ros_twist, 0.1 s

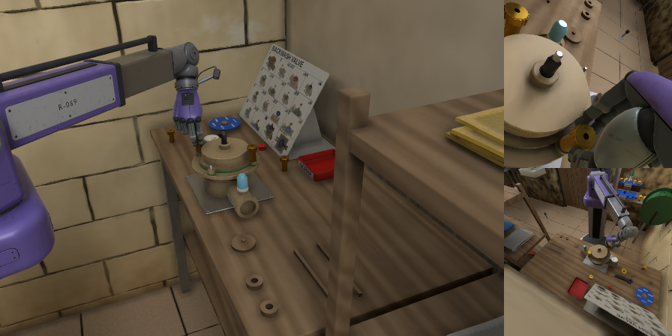R 598 227 146, 5 8 -100, -49 -87 -9, 19, tips 15 30 122, 24 64 123, 7 63 123, -8 28 64, -17 31 56. Base. Camera 89 -831 694, 48 73 -49, 83 -56 -4

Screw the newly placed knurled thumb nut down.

twist: {linear: {x: 0.000, y: 0.000, z: 0.000}, angular: {x: 0.01, y: 0.01, z: -0.11}}
gripper: {position: 0.004}
thumb: {thumb_x: 0.000, thumb_y: 0.000, thumb_z: 0.000}
index: {index_x: 0.000, index_y: 0.000, index_z: 0.000}
middle: {middle_x: 0.000, middle_y: 0.000, middle_z: 0.000}
ring: {ring_x: 0.000, ring_y: 0.000, ring_z: 0.000}
little: {little_x: 0.000, little_y: 0.000, little_z: 0.000}
cmd_vel: {linear: {x: 0.000, y: 0.000}, angular: {z: 0.00}}
